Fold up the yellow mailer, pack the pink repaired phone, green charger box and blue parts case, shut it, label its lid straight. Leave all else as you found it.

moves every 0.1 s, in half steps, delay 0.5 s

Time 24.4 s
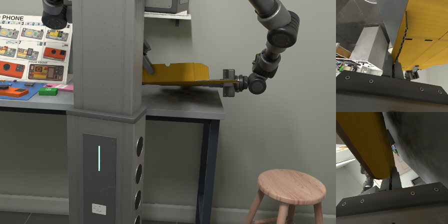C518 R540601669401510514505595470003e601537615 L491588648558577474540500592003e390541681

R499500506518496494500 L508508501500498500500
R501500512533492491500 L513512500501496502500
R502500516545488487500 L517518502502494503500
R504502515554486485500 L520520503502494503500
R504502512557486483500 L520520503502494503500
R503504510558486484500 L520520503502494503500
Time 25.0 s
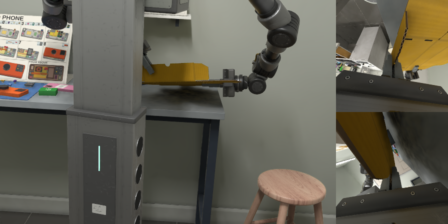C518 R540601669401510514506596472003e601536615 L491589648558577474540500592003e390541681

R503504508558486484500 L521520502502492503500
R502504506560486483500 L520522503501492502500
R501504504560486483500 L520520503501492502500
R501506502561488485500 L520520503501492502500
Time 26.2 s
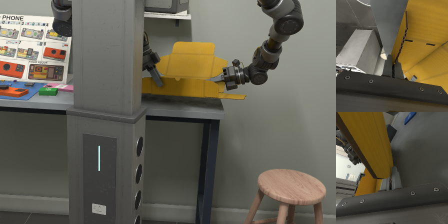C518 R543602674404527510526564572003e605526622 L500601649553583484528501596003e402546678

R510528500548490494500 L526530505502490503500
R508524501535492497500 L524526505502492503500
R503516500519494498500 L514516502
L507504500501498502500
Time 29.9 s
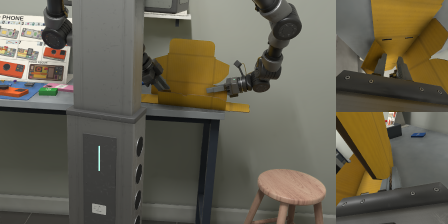C518 R546609674405528516516500599003e603531621 L506610658562575523515460590028e397557663

L449460543447500499500
L420482564463492500500
L405506583481486502500
L409522595493480500500
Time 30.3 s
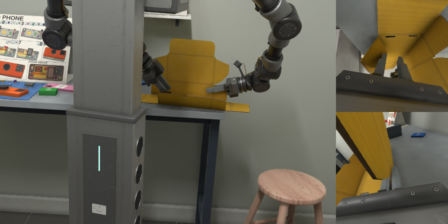C518 R546609674405528516516500599003e603531621 L506608657563576517515466593028e397557664

L448534588497478500500
L504546566500478500500
L546542525500482500500
L554532485501488502500
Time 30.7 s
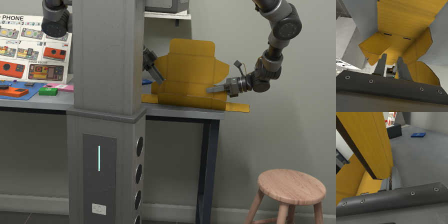C518 R546609674405527516516500599003e603531621 L497601665564577494513497599028e389546675

L540518450500486500500
L524510435502480499500
L524504435502474499500e507542450
L538502444500468500500
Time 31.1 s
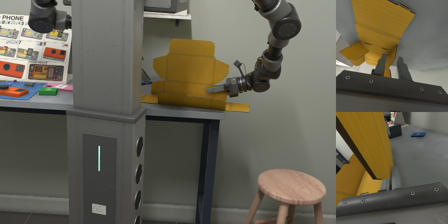C518 R546609674405528516516500599003e603531621 L487607682564577500499500600028e381544674

L557500463500466500500
L568500484500466500500
L564498505500476500500
L553500521500486500500
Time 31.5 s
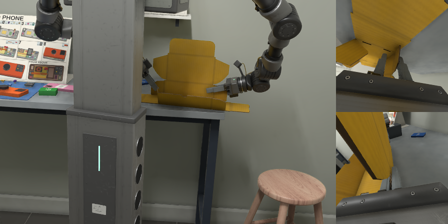C518 R546609673405528515516500599003e603530621 L495611676564577507488500599029e386551668

L533500521
L517500512
L495486504503506500500
L477466499504514502500
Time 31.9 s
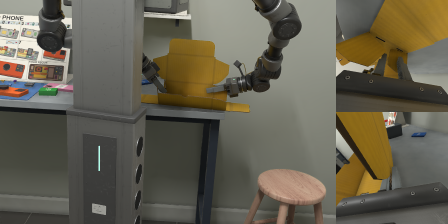C518 R546609673405528515516500599003e603531621 L504612668561577521467500594028e394560658

L454440499512532503500e451468541
L436420495525552504500e431448561
L425420493542570506500
L424438489558582507500
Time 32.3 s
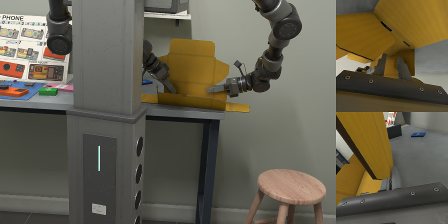C518 R546609674405528516517501599003e603531621 L511612671559577525461500592028e402561658

L430454487566588506500
L434458484569590506500
L435458486571590505500
L433460487571590505500
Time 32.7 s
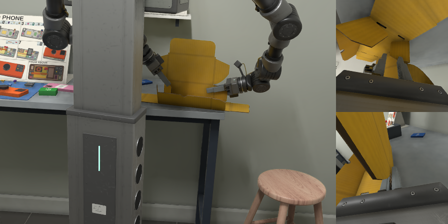C518 R546609674405527516517500599003e603531621 L504601670562576520479491597028e394556664

L436468488571588505500
L439476488572586504500
L446488488573584501500
L450500490576584498500
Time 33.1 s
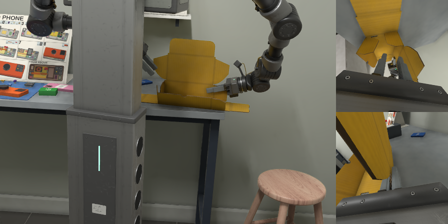C518 R546610674405528516517500599003e603531621 L490591668569571513533453581028e377545671

L454512492579584496500
L460522493580582493500e455480473
L462528493580582490500e462482476
R500502500 L462532493580580490500e468484481
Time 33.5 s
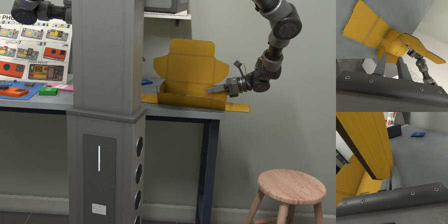C518 R546610674405528516517500599003e603531621 L477584665573569505567428519028e363535672

R503500500501500504500 L462532493580580490500
R506496501498500511500 L462532493577578490500
R510490503496498521500 L468526494568568492500
R512482503493498528500 L476522495551550495500
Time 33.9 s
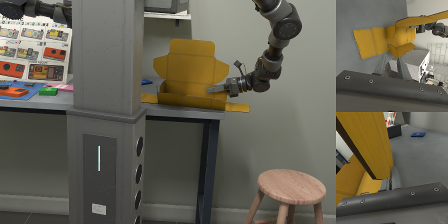C518 R546610674405528516517500599003e603530621 L467586664576565497550439438028e351529667

R514478502493498530500 L488512497530530497500
R515476504492498533500 L494506499513514498500
R514480502494498529500
R510486503495498524500
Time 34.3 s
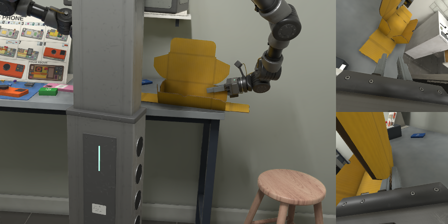C518 R547609674405525516517502599003e602532620 L460591662577563491508475403028e347527665

R506490501498500514500
hold
hold
hold
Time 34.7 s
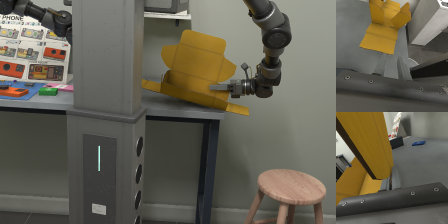C518 R550605674401507514514510598003e595540620 L457594662577563487484500401028e346526664

L522510493500500493540
L548522487498500484540
L576530481497500480540
L593530481496500478540
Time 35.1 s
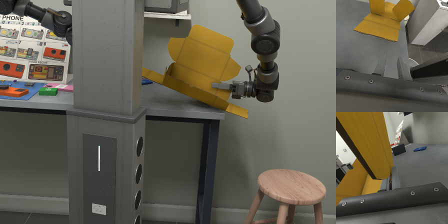C518 R551603674401497513512514598003e588545622 L457594662577563487484500401028e346526664

R500500500500500500500 L603524481496500478540
R497502500500500497500 L600514480497500480528
R493506500500500490500 L577494480
R488512501498500481500 L551482475
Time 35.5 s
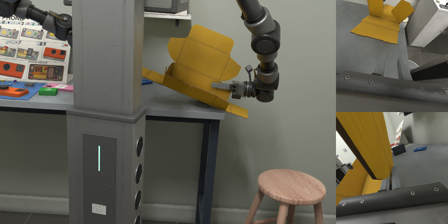C518 R551603674401497513512514598003e588545622 L461596660580559487484500401034e348530664

R483518500503502473500 L540494470
R479522498508504467500 L544524465504502499500
R482524496514504465500 L539546471520510493500
R491522494516502468500 L527548480533514488500
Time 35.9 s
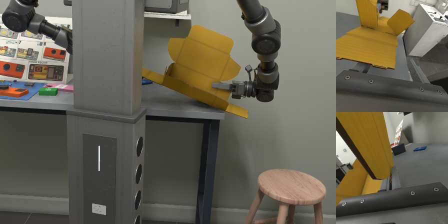C518 R551604674401498513512514598003e589544621 L480601657587546485483500401091e362544662

R494514495513502480500 L510516487538514487500
L498480491533508491500
L495454494532506493500e488474531
R498504501500500497500 L501452492531504495500e511452579
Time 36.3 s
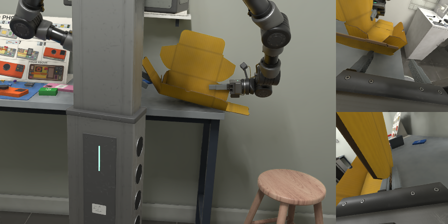C518 R548607675402513513515510598003e597537621 L489601651588545486484501401091e368549661

L510466493526502495500e552438613
L520478493524500495500e594438620
L525494497520500497500e614452600
L535514497516498498500e603486551
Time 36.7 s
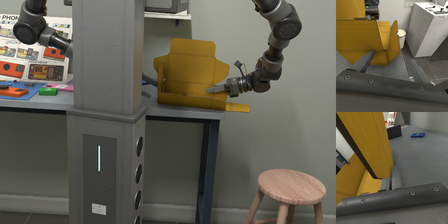C518 R547609674405527516517501599003e602531621 L492605648591541488477524406091e371553657

L544528505e577510513
L541526522502500499500e549506506
L530516547497502500500e532486519
L523508565494504499500
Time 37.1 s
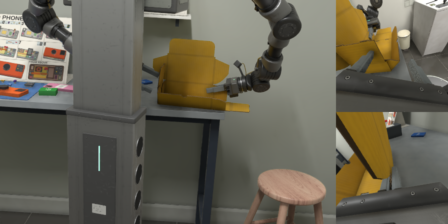C518 R546609673405528516516501599003e602531621 L494597646592539494477542412091e380542675

L524506562488508501500
L533510548480512500500
L547516530476512501500
L561522512477504502500
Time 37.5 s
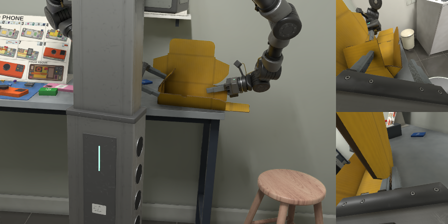C518 R546609674405528516517501599003e602531621 L501600647593538498478549416091e395541682

L558528501479496508500
R499502498 L544534499477488519500
L525534504474484532500
L506530505475482543500e521484512
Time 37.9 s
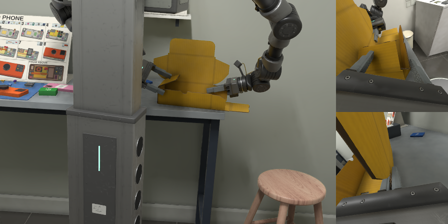C518 R547610674405528517518501598003e603531621 L506602658593536491474543414091e400536687

L493526508477480549500e519474518
L486522508482480553500
L480522507486484555500
L475522506496490558500
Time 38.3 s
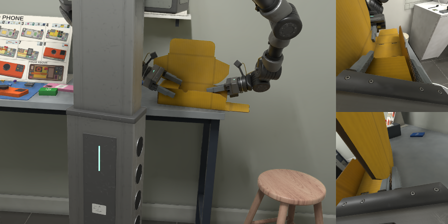C518 R547610674405528517517500598003e603530621 L517607659591539485473528408091e410538686

L472522506505496556500
L472520506508498551500
L474518505507500547500
L478514504505500544500
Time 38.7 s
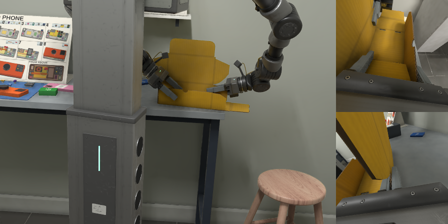C518 R547610674405528517517500598003e603530621 L517612660576563488480506402091e415533689

L482510503505500541500
L484508502505500541500
L481506502507500542500
L475502503506498545500
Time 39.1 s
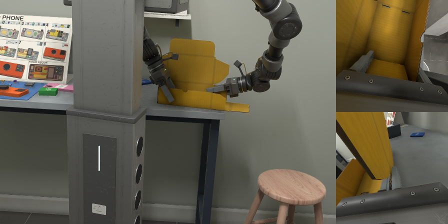C518 R546610674406528517518500598003e603530621 L512616661550586492484500401091e429524693

L468500504505498541500e562496466
L456500508504498532500e533506478
L449504508503498525500e506510491
L444504512502498519500e496506501
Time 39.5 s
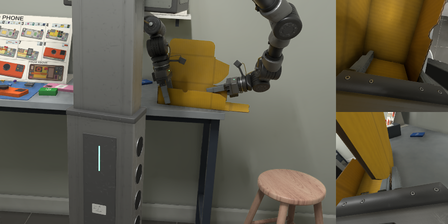C518 R546610674406528517517500598003e603530621 L508618661525597496483500401091e444519690

L452504509501496514500
hold
L478506504
hold
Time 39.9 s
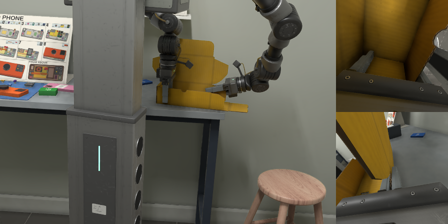C518 R545609674405527517517500598003e602531621 L505617662501600500483500402091e457517684

hold
L498504501
L514502499498494501500
L528490494496494491500
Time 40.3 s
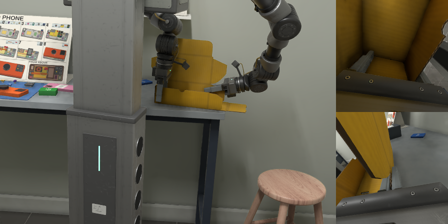C518 R544609674405527517518501598003e602531621 L499617663494600502481501402091e457517684

L532470493494494479500
L522434496495496474500
L506410501497498475500
L484418505496500478500
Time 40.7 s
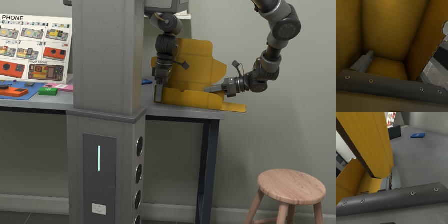C518 R544609674405527517518501598003e602531621 L500617663494600502481501402091e457517684

L469448505495500484500
L470488503497500490500
L483518500
L494532499499500498500
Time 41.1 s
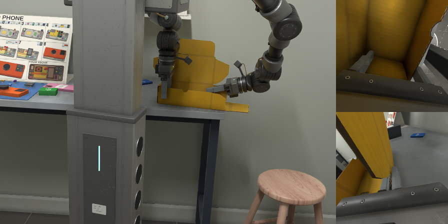C518 R546609674405527516517501599003e603531621 L505611662504600500483500401091e453515687

L500528500
L498524501
hold
L497522500
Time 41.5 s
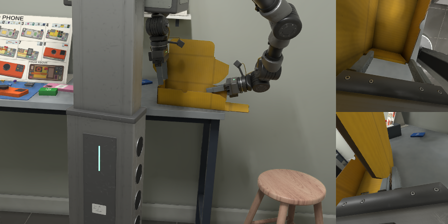C518 R546610674405528516517501599003e603531621 L500600663516599498484501401091e442509695

hold
hold
L502504493493500500500
L511490482494500495500
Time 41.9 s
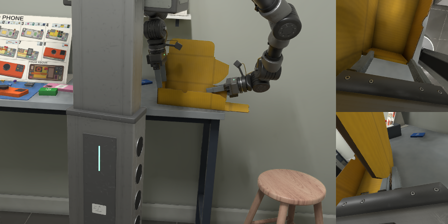C518 R546610674405528517517500598003e602531621 L500603663518598500484503401090e440512695

L532490459492502483500
L545502444493502470500
L541526447493500470500
L525546464494500475500
R501502502500500500500 L514550479497500482500
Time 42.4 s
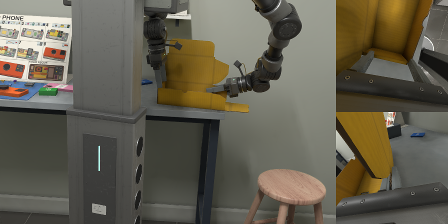C518 R546610674405528517517500598003e603531621 L500603663518598499484502401090e440512695

L506544485498500487500
L504526492
hold
hold
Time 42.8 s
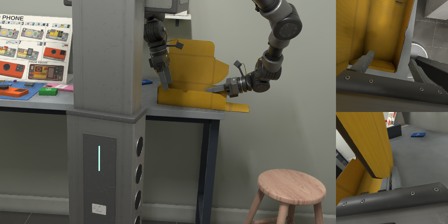C518 R546610674405528516517500599003e603531621 L507603654533594495484500401091e437518693

hold
L500500500500500500460
L500500500502500499460
L500500500500500500460
